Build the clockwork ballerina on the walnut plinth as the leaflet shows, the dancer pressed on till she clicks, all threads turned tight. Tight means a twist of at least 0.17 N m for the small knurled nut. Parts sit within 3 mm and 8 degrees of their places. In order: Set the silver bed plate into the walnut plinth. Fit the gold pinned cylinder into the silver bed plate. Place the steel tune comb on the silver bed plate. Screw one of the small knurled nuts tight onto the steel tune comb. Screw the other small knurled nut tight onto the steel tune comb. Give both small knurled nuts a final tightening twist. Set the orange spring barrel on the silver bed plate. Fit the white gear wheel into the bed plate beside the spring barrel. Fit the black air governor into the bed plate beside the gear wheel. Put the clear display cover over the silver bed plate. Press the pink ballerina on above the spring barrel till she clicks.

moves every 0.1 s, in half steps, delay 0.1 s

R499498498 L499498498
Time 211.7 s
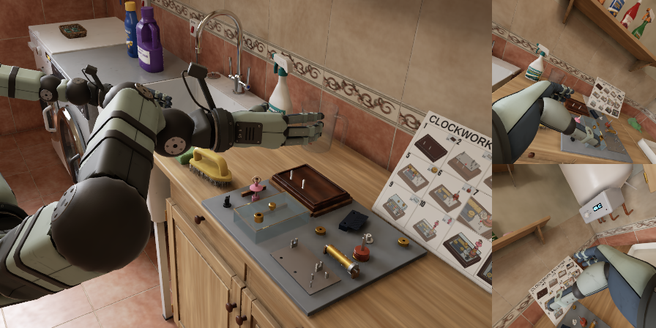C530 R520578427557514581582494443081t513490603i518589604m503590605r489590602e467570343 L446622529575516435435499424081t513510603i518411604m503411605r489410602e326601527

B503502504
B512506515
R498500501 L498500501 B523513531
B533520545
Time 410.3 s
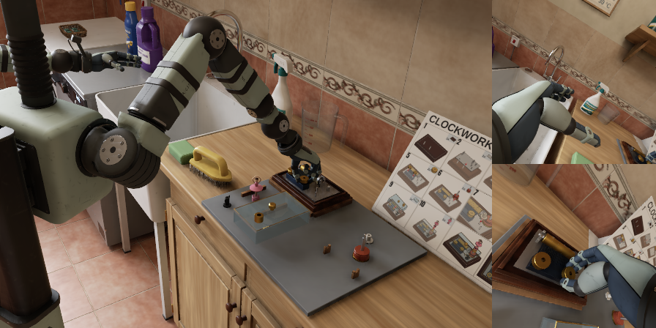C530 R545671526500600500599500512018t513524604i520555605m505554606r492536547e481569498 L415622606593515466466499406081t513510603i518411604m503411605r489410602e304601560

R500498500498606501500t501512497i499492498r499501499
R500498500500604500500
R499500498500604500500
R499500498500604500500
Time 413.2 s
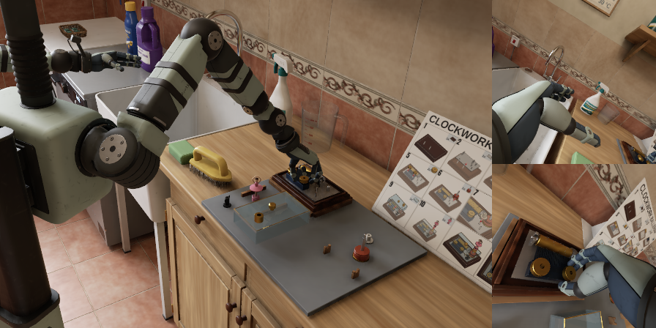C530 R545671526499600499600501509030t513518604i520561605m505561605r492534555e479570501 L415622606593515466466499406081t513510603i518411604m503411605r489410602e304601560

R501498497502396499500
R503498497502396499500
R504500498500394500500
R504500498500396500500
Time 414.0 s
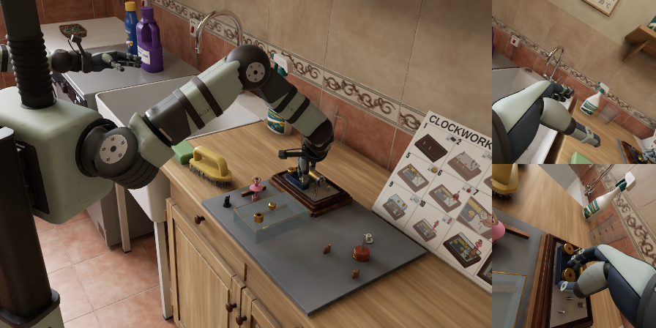C530 R545671526499600500494500600030t513518604i520561605m505561605r492534555e503577479 L415622606593516467466499406081t513510603i518411604m503411605r489410602e304601560

R499500498500406500500
R502500495500432500500
R501500493500470500500
hold
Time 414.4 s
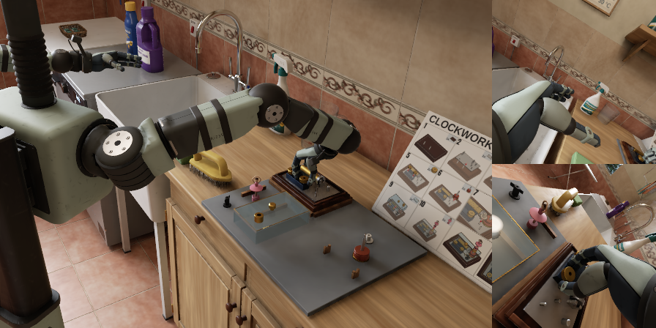C530 R546672526499600499440500580030t513518604i520561605m505561605r492534555e513595475 L416622606593516467466499406081t513510603i518411604m503411605r489410602e304601560

hold
hold
hold
hold
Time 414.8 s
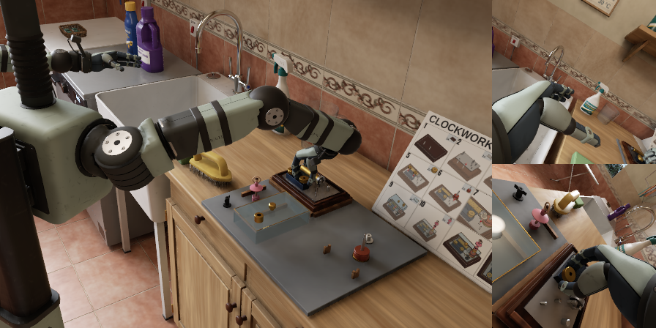C530 R545671526499600499439500580030t513518604i520561605m505561605r492534555e514597475 L415622606593515466466499406081t513510603i518411604m503411605r489410602e304601560

hold
hold
Rt500503500i500497500m500497500
Rt500504500i500496500m500496500
Rt500504500i500496500m500496500
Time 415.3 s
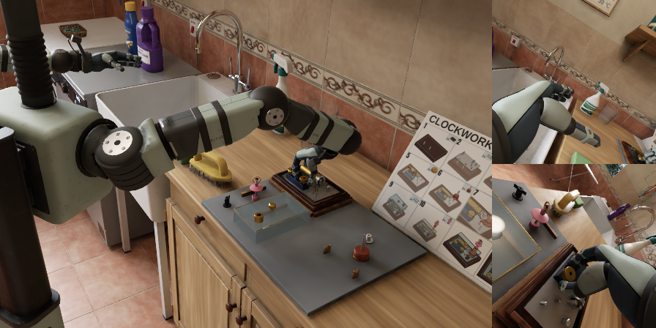C530 R545672526499600499440500580028t513519604i520559605m505560605r492534555e514597475 L416622606593516466466499406081t513510603i518411604m503411605r489410602e304601560

Rt500504500i500496500m500496500
Rt500504500i500496500m500496500
Rt500499500i500496500m500496500
Rt500501500i500499500m500499500
Rt500507498i500498499m500498499r500500499
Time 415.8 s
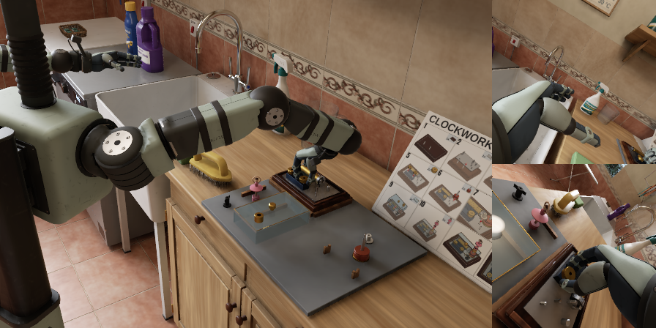C530 R545671526499600499440500580021t513521605i520555606m505555605r492534555e514597475 L415622606593516466466499406081t513510603i518411604m503411605r489410602e304601560

Rt501513497i499496499m500496498r500500497
Rt501515496i499494498m500494498
Rm500494498
Rt502514496i499492498m500493498r500500498
Rr500500498
Ri499493498r500500498
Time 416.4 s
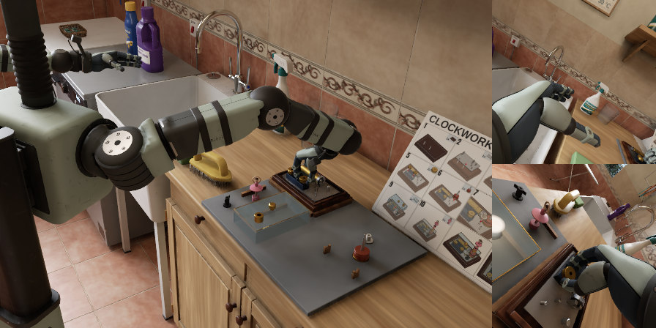C530 R545672526499600499440500580018t512524604i520555605m505554605r492534552e514597475 L416622606593516466466499406081t513510603i518411604m503411605r489410602e304601560

R496498500500524500500
R496498500500562500500r500500498
R496496500500588500500
R497496499499600498500
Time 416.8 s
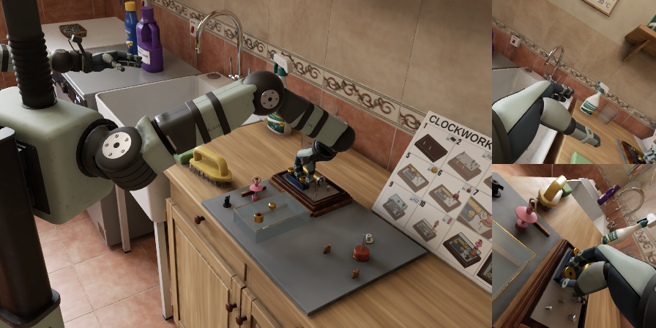C530 R545672526499600500465500594018t512523604i520554605m505554605r492534550e511589477 L416622606593516466466499406081t513510603i518411604m503411605r489410602e304601560

R497498499499604498500r500501498
R497498499500606500500
R497498499500604500500
R497498499500604500500
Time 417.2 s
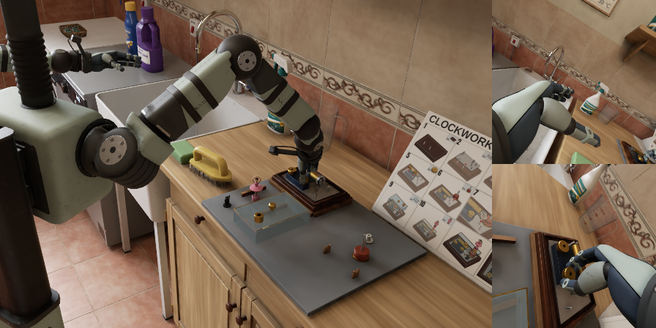C530 R545672526499600500539501592018t512524604i520554605m506554605r492535547e499573482 L415622606593516466466499406081t513510603i518411604m503411605r489410602e304601560

R497498497500604500500t503514496r500501499
R497498499500604500500
R497500499497606499500
R497500499499606498500
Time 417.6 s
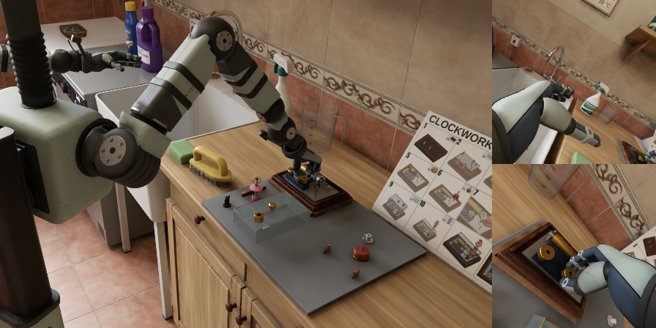C530 R545672526499600500592501539018t513524604i520555605m506554605r492536547e485568493 L415622606593516466466499406081t513510603i518411604m503411605r489410602e304601560

R498498501500606500500
R498498501500606500500
R500500500500606500500
R500498500500606500500
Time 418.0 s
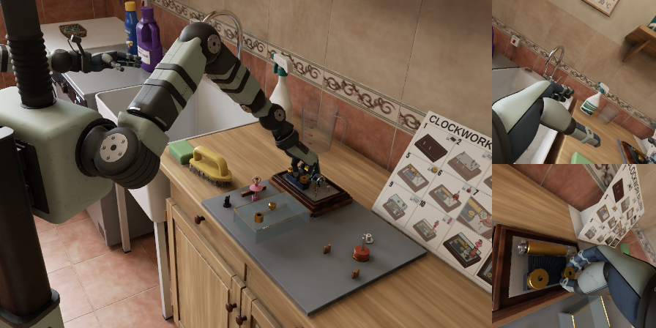C530 R545671526500600499593500464018t514524604i520555605m506554605r492536546e478573505 L415622606593515466466499406081t513510603i518411604m503411605r489410602e304601560

R500498500500604500500
R500500500500604500500
R499500503500584500500
R498500501500546500500
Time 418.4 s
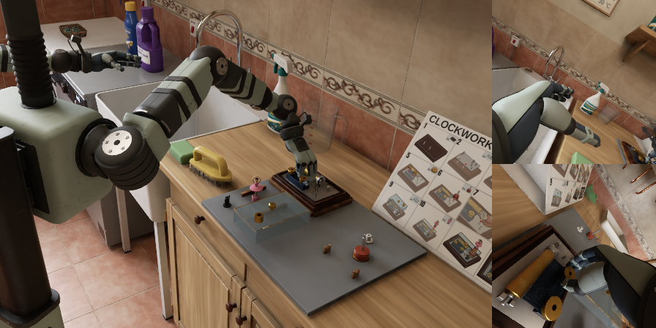C530 R545671526500600499543499410018t513524604i520555605m506554606r492536546e481588512 L415622606593515467466499406081t513510603i518411604m503411605r489410602e304601560

Rm499492496
hold
hold
Rt501507498i499496499m500496498
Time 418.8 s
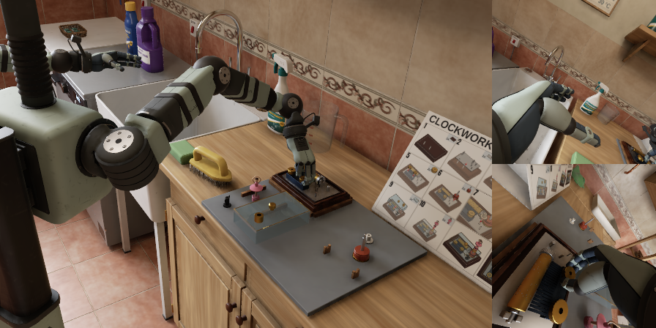C530 R545671526501600499531499405018t514524604i520555605m505554605r492536546e483594514 L415622606593515466466499406081t513510603i518411604m503411605r489410602e304601560

Rt500501500i500499500m501500500
Rt500499500i500501500m501501500
hold
Rt500499500i500500499m500501500
Rt500498500i500501500
Rt500496500i500503500m500504500
Ri500504500
Rt500497500m500503500
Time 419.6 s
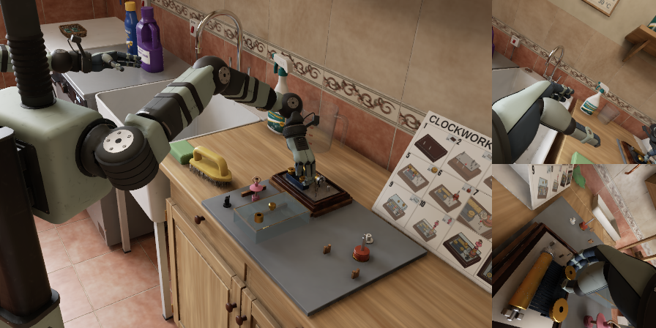C530 R545671526500600499532499405024t513522604i521559605m505558606r492536546e483595514 L415622606593515466466499406081t513510603i518411604m503411605r489410602e304601560

Ri500501500r500499503
R500498496500480500500r500498505
R501498493500440500500t499499500i499499500r500498507
R500498494500410500500e474422478
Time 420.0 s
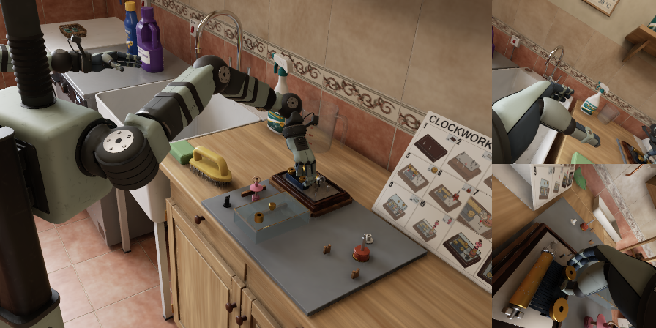C530 R545672526500600499537499407030t513519604i521561605m505561606r492535549e482593513 L415622606593515466466499406081t513510603i518411604m503411605r489410602e304601560

R498498494500398500500r500500504
R498498496503396501500
R501498497503396501500
R501500497500398500500
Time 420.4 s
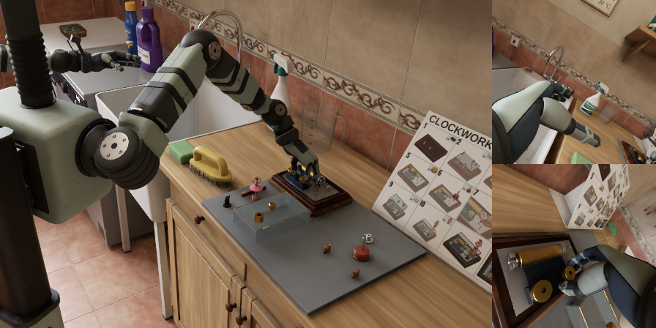C530 R545671526500600499589500454030t512518604i520561605m505561606r492534555e478577507 L415622606593515466466499406081t513510603i518411604m503411605r489410602e304601560

R501500497500398500500
R501498497502396499500
R501498497503396501500
R503498497503396501500
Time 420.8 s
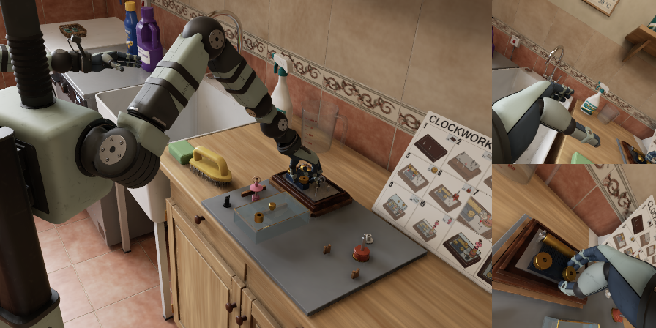C530 R545671526500600499596501529030t512518604i520561605m505561606r492534555e482568497 L415622606593515466466499406081t513510603i518411604m503411605r489410602e304601560

R503500497502396499500
R503500497500394500500
R503498497500394500500
R503498497500394500500
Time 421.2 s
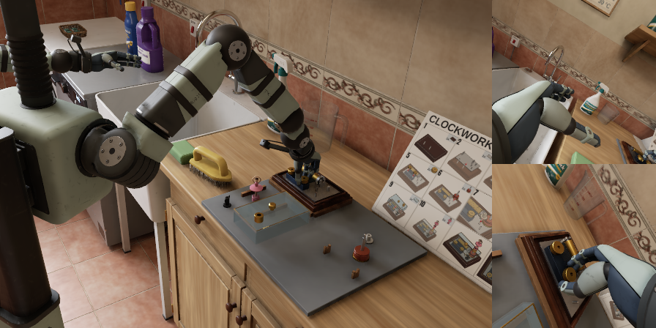C530 R545672526499600499550501587030t512518604i520561605m505561606r492534555e495570484 L415622606593516466466499406081t513510603i518411604m503411605r489410602e304601560

R501500497500394500500
R499500498501396502500
R499500498501404502500
R500500496500416500500
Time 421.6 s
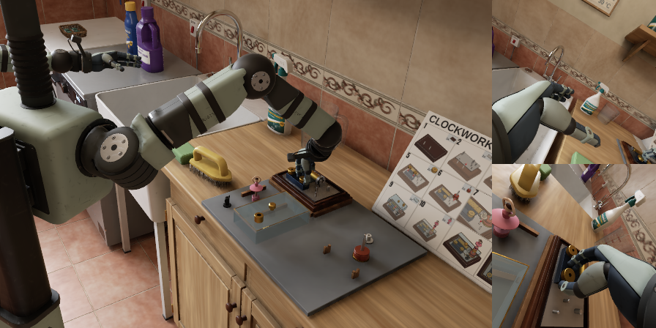C530 R545671527499600499475500597030t512518604i520561605m505561606r492534555e508584478 L415622606593516467466499406081t513510603i518411604m503411605r489410602e304601560

R500500494500452500500
R500498494500484500500
Rm500499500
hold
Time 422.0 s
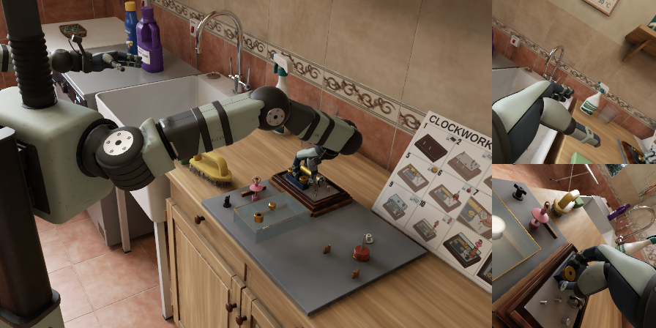C530 R546672526499600499439500579030t512518604i520561605m505561605r492534555e514597475 L416622606593516466466499406081t513510603i518411604m503411605r489410602e304601560

hold
hold
hold
hold
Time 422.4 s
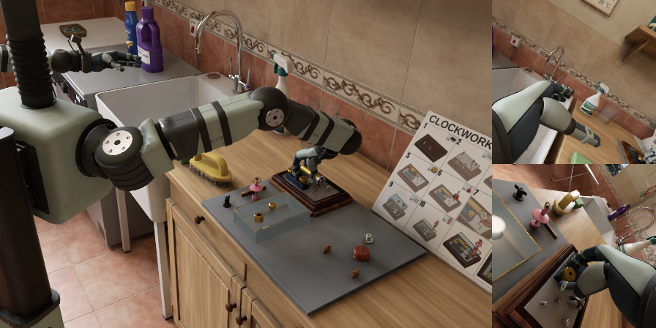C530 R545671526499600499439500579030t512518604i520561605m505560605r492534555e514597475 L416622606593516466466499406081t513510603i518411604m503411605r489410602e304601560

Rt500502500i500498500m500497500
R497498499t500504500i500495500m500495500
Rt500504500m500495500
Rt500504500i500495500m500494500
Rt500504500i500495500m500494500
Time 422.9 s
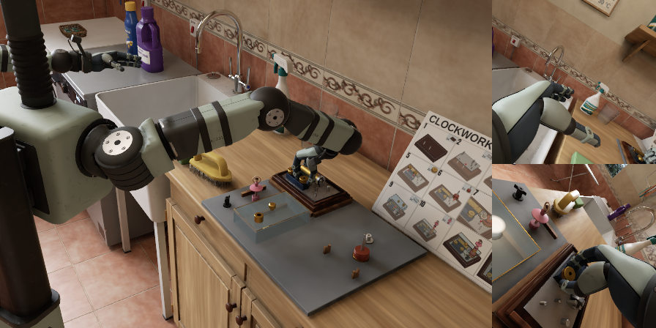C530 R545671526499600499439500579023t513521604i520557605m505556606r492534555e514597475 L416622606593516466466499406081t513510603i518411604m503411605r489410602e304601560

Rt500499500i500495500m500500499
Rt500504499i500498499m500497498
Rt501510497i499497498m500495497r500500498
Rt501513497i499496498m500493498
Rt501510498i499496499m500495499r500500498
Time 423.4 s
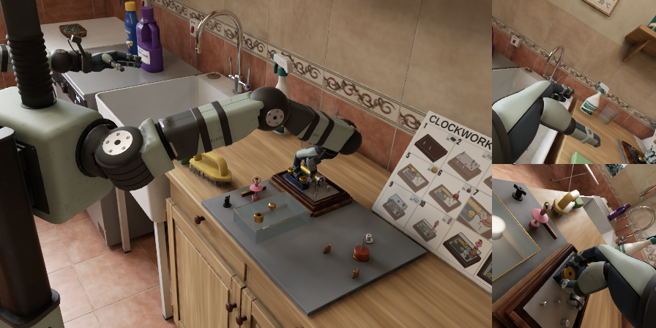C530 R545672526499600499439500579019t513523604i520555605m506555605r492534554e514597475 L416622606593516466466499406081t513510603i518411604m503411605r489410602e304601560

Rr500500498
Rm499494498r500500498
Rr500500498
hold
R497498499500510500500r500500498
R496500500500542500500
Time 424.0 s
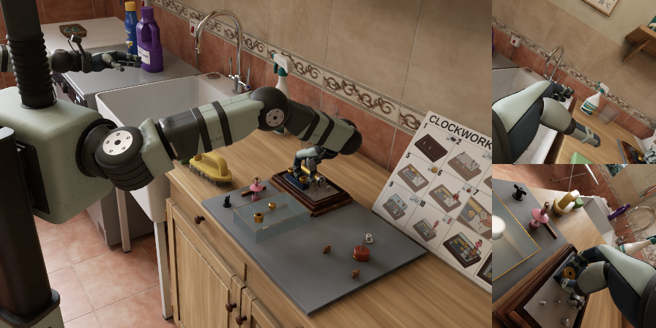C530 R545672526499600499440500580019t513523604i520555605m505554605r492534551e514597475 L416622606593516466466499406081t513510603i518411604m503411605r489410602e304601560

R496500500502578499500
R497498499501598497500t501511497i500496499r500501498
R497498497499602498500t501512497
R497498497500604500500t502513496i500495499m500494498
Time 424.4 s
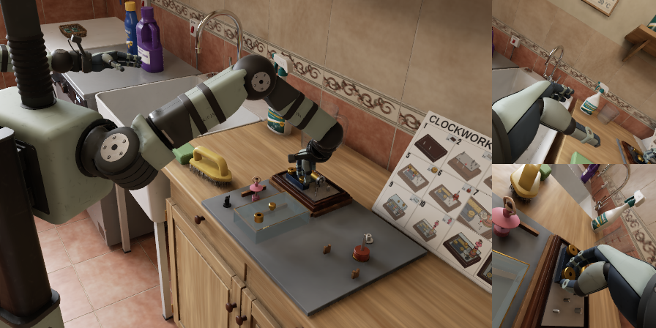C530 R545672526499600500493500600018t512523604i520554605m505554605r492535549e506582479 L415622606593516466466499406081t513510603i518411604m503411605r489410602e304601560

R497498499500606500500t503514496r500501499
R497498499500604500500i499495498m500493497
R497500499500604500500i498494498
R497500499500604500500t503512497m500492497
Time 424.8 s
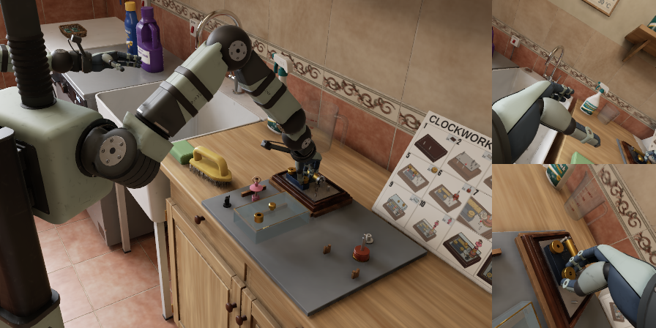C530 R545672526499600500564501577018t511524604i520554605m505555606r492536547e493570486 L415622606593516466466499406081t513510603i518411604m503411605r489410602e304601560

R497500499500604500500
R497500499500604500500
R497500499500606500500
R498500501500606500500
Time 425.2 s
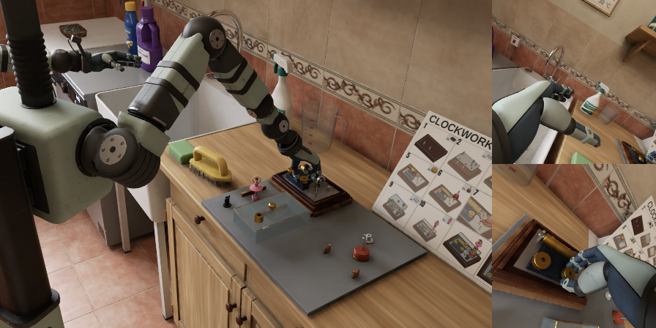C530 R545672526500600500599500512018t512524604i520555605m505554605r492536547e481569498 L415622606593515466466499406081t513510603i518411604m503411605r489410602e304601560

R498500501500606500500
R499500498500604500500
R499500498500604500500
R499498498500604500500
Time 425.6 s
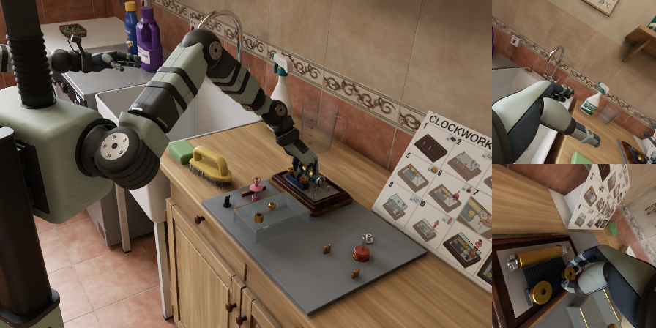C530 R545671526501600500579499439018t510524604i520554605m505554606r492536547e478578508 L415622606593515466466499406081t513510603i518411604m503411605r489410602e304601560

R498500501501600502500t506513496
R496500500501566502500
R496500500501526502500t509512496
hold
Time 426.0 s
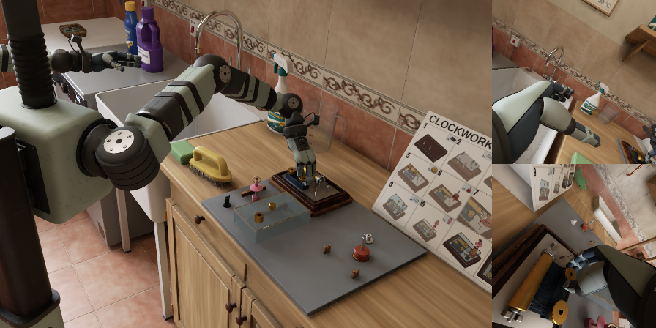C530 R546671526501600500532499405018t510524604i520554605m505556606r492536547e483593513 L416622606593516466466499406081t513510603i518411604m503411605r489410602e304601560

hold
Rt504509498i499495499m500492497
Rt501503500i500498500m500497499
Rt499500500i500500499m500501500
R496500500t499499500i500501500
Rm500501500
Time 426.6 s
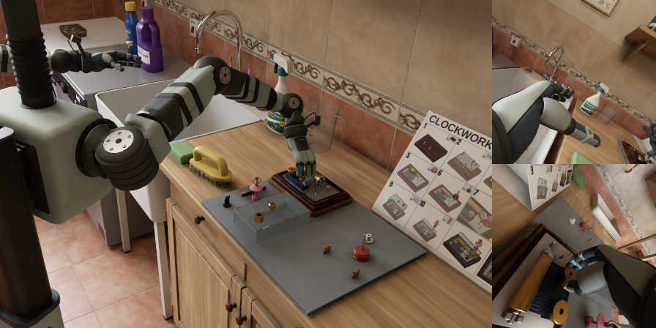C530 R546671526501600500531499405019t512524604i520555605m505557606r492536547e483594514 L415622606593515466466499406081t513510603i518411604m503411605r489410602e304601560

Rt500499500i499500500
Rt500497500i499501500m500502500
Rt500496500i499503500m500504500
Rt500497500
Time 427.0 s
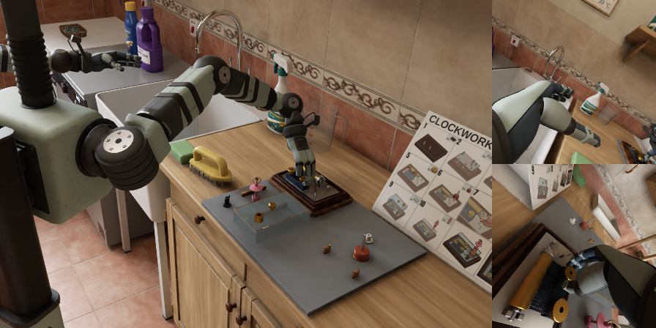C530 R545671526500600500532500405023t512523604i520557605m505558606r492536547e483594514 L415622606593516466466499406081t513510603i518411604m503411605r489410602e304601560

Ri500502499
R500498496500496500500
R501498493500460500500m500499500
R501498493500418500500m500500499r500499502e475426482
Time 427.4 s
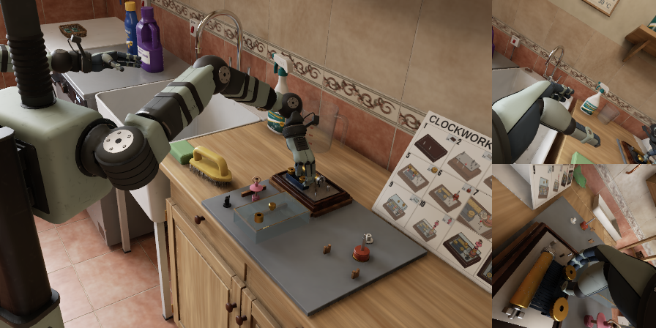C530 R545672527500600499533500406029t511520604i520560605m505562606r492536547e483594514 L415622606593515466466499406081t513510603i518411604m503411605r489410602e304601560

R498498494500396500500t501499500m500499499r500499504
R496498495502390499500i500500501r500498505
R498498496502388499500t501498501r500499505
R501498497502390499500r500499504
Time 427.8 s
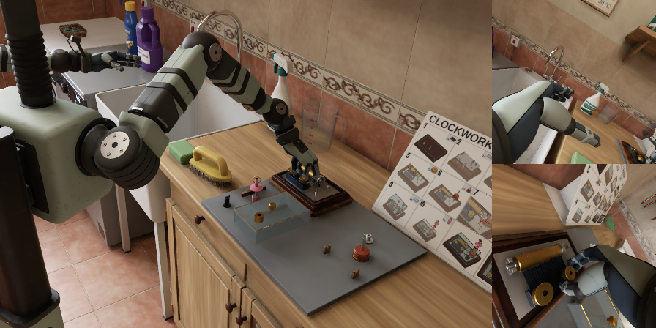C530 R545671526500600499586500449029t512519604i520561605m505561605r492535551e478577508 L415622606593515466466499406081t513510603i518411604m503411605r489410602e304601560

R503500497500392500500
R503500497500392500500r500500502
R501500497502390499500
R501498497502390499500
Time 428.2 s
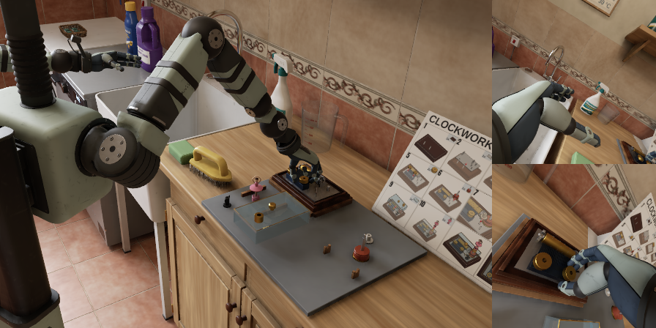C530 R545672526499600499596501527030t512518605i520560606m505561605r492534555e481568498 L415622606593515466466499406081t513510603i518411604m503411605r489410602e304601560

R503498497502390499500
R505498496500394500500
R505500496500428500500
hold
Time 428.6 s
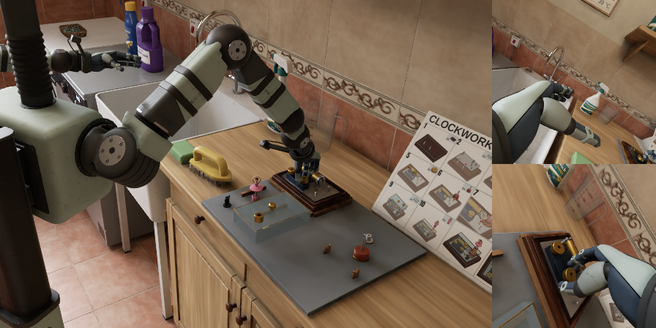C530 R545671526500600499548501588030t512518605i520560606m505561605r492534556e495570484 L415622606593516466466499406081t513510603i518411604m503411605r489410602e304601560

R499498498500494500500
hold
hold
hold
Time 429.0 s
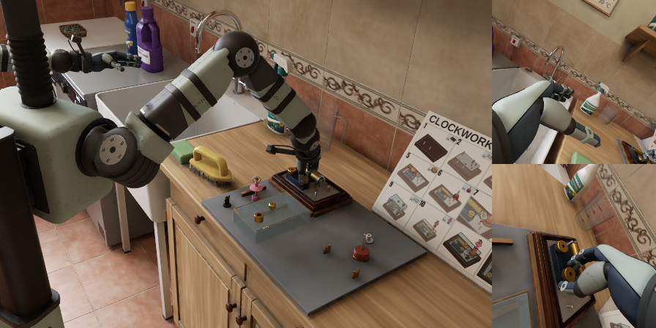C530 R545671526500600499536501593030t512518605i520560606m505561605r492534556e497572482 L415622606593515466466499406081t513510603i518411604m503411605r489410602e304601560

hold
R499500498
hold
R497500499
hold
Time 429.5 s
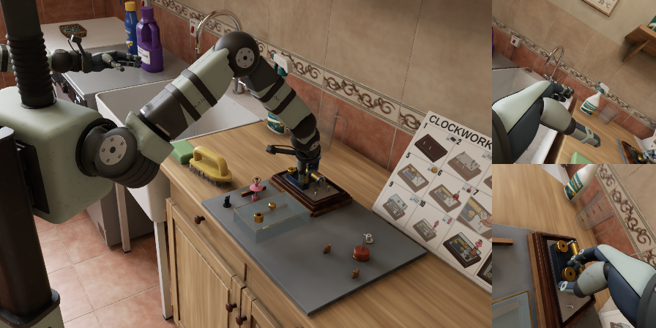C530 R545672526500600499537501593030t512518605i520560606m505561605r492534556e497572482 L415622606593516466466499406081t513510603i518411604m503411605r489410602e304601560

R499500498
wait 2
Rt500504500i500496500m500497500
Rt500506500i500494500m500495500
Rt500506500i500494500m500495500
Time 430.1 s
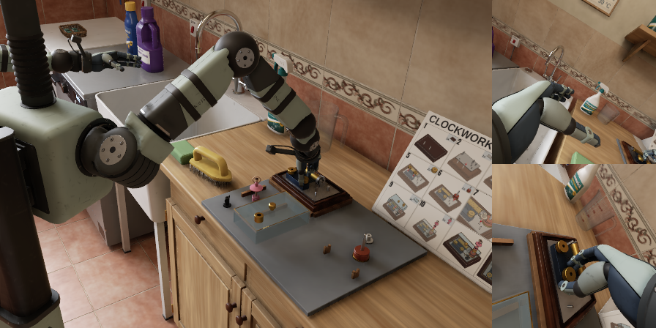C530 R545672526500600499537501593027t513519605i520559606m505560605r492534556e498572482 L415622606593516466466499406081t513510603i518411604m503411605r489410602e304601560

Rt500505500i500494500m500495500
Rt500500499m500495500
Rt500505499i500496499m500498499
R499500498t502518494i499491497m500493497r500500498
Rt503530488i498486494m499488494
Rt504533484i497484493m499486493r500500497
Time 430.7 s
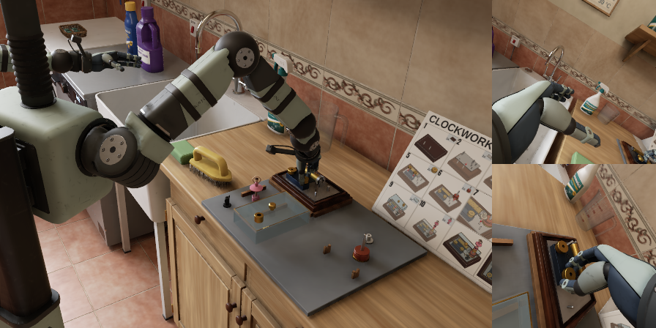C530 R545672526500600499537501593019t512523605i520553606m505555605r492534555e498572483 L415622606593516466466499406081t513510603i518411604m503411605r489410602e304601560

Rt505532485m499485493
Rr500500498
Ri498483494r500500498
Rr500500498
hold
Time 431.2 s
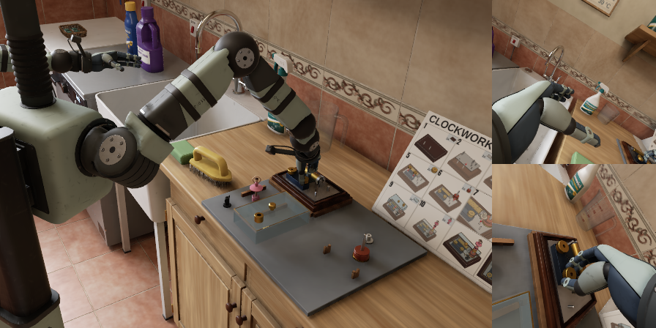C530 R545672526500600499536501593016t512525604i520553605m504554605r492534552e498572483 L415622606593515466466499406081t513510603i518411604m503411605r489410602e304601560

Rr500500498
hold
hold
Rr500501498
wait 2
R499498498500508500500
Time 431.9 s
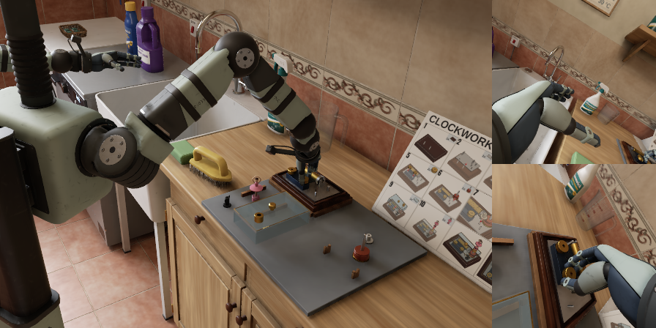C530 R545672526500600499536501593015t512525604i522551605m504554605r492535548e498572483 L415622606593516466466499406081t513510603i518411604m503411605r489410602e304601560

R502498499501524502500i495484493r500501499
R502500499501536502500
R501498497500540500500
R503498497500540500500t508532485
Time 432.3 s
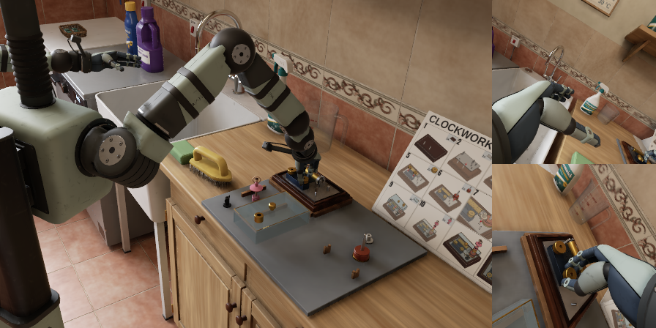C530 R544672526499600500552501585015t512525604i521550605m504555605r492536547e496570484 L415622606593515467466499406081t513510603i518411604m503411605r489410602e304601560

R505500496500542500500
R504498494499542498500i497487495m500484493
R506498493499542498500
R506500493500536500500
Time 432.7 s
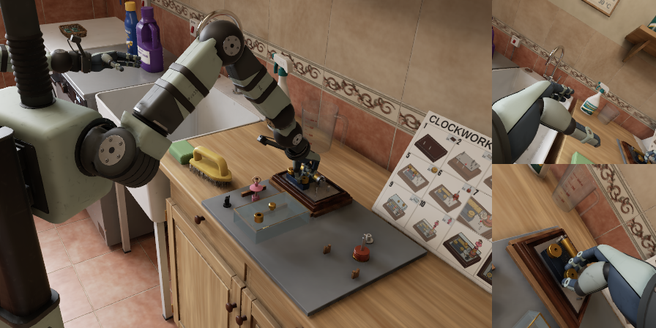C530 R544672527499600500575501567015t510525604i520549604m504556605r492536547e490568488 L415622606593515467466499406081t513510603i518411604m503411605r489410602e304601560

Rm500482492
hold
R508500488497504499500t503529486i498489495m500479490
Rt497515492i499490495m499484493
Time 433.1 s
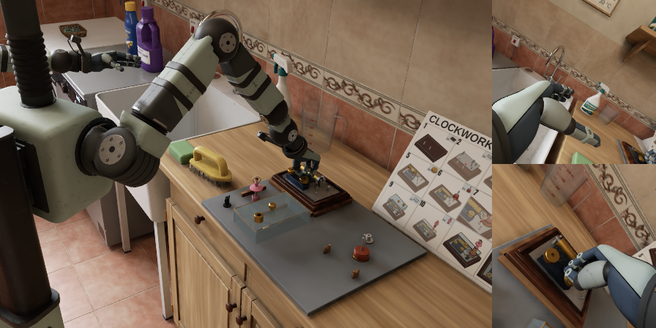C530 R545672528499600501582500558000t521542599i518545603m505552604r492536547e488568491 L415622607593515467466499406081t513510603i518411604m503411605r489410602e304601560

Rt496515492
R500500483t496516491i498488495
Rm499484493
hold
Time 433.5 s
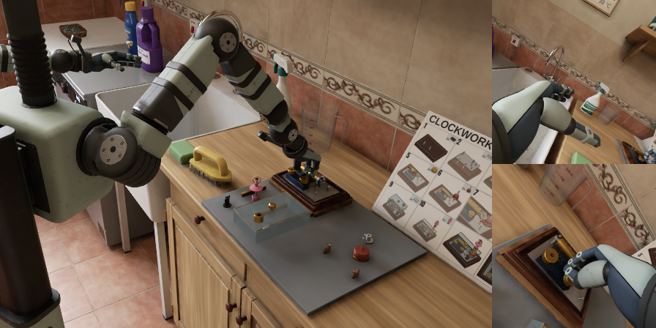C530 R545672528500600501582500557000t522543599i520547604m505552605r492536547e487568491 L415622606593515466466499406081t513510603i518411604m503411605r489410602e304601560

Rt497512493i497487494m499486493
Rt495500500i499497498m499494497r500499503
Rt492483505i501509501m500505500r500497506
Rt491476506i502513501m500509500r500498508
